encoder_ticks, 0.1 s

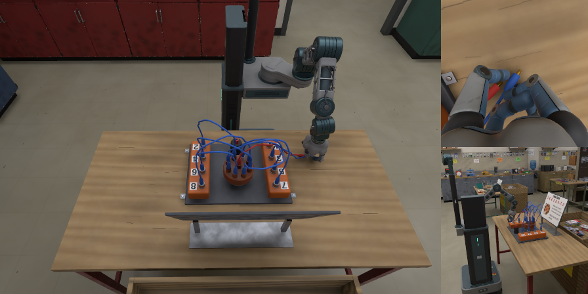R joints 39 56 42 98 -12 50 -27, 206 -469 23, 15 18 -97, 51 -86 -8, 23, tips 0 -26 158, -15 0 130, 0 16 157, 23 0 97. Torso joints 573. Base. Camera -242 -1184 990, 1 62 -78, 100 -1 0
2489,2690,2529,3168,1914,2613,1739,23,0,-26,158,-15,0,130,0,16,157,23,0,97,573,0,0,2048

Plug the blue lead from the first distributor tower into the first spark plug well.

2489,2690,2529,3168,1914,2613,1739,12,0,-16,158,-17,0,127,0,6,155,23,0,99,573,0,0,2048
